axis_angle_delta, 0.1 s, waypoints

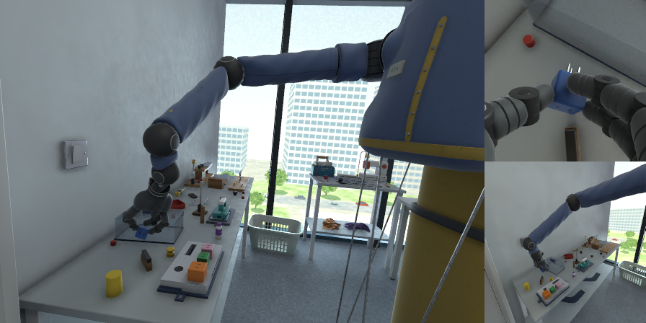R 896 -193 109, 34 -46 -82, -91 -36 -18, 19, tips 0 -22 176, 15 11 174, -15 28 179. Base. Camera 700 582 464, -16 -98 -15, -99 15 7

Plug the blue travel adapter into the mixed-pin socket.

position: -0.9 0.0 0.4; rotation: 0.74 -0.57 -0.36 5.6; gripper: 0.4; thumb: 0.0 1.3 -0.5; index: 0.0 0.0 0.0; middle: 0.0 -2.0 -0.6
base: 0.0 0.0 0.0
